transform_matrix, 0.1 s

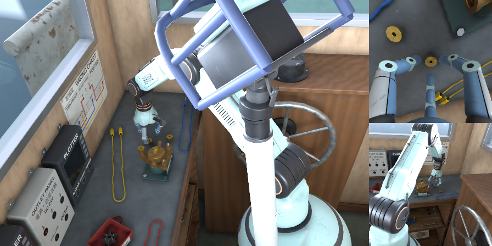R 547 -100 41, 0 1 -100, 55 83 1, 41, tips 0 -29 146, 25 14 146, -25 14 146. Base. Camera -201 651 1010, 45 -60 -66, -83 -56 -5
matrix: -0.835 0.551 -0.001 0.547 0.551 0.835 0.014 -0.100 0.008 0.011 -1.000 0.041; gripper: 0.041; thumb: 0.000 -0.029 0.146; index: 0.025 0.014 0.146; middle: -0.025 0.014 0.146
base: 0.000 0.000 0.000

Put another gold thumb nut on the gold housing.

matrix: -0.834 0.551 0.000 0.547 0.551 0.834 0.013 -0.100 0.007 0.011 -1.000 0.024; gripper: 0.034; thumb: 0.000 -0.026 0.145; index: 0.022 0.012 0.145; middle: -0.021 0.012 0.145
